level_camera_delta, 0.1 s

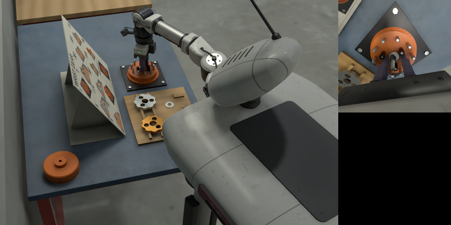R -80 1154 1506, 0 100 0, 25 0 97, 30. Base. Camera 1208, 1 68 73, 100 -2 0

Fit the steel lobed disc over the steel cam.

R500470500500500500500
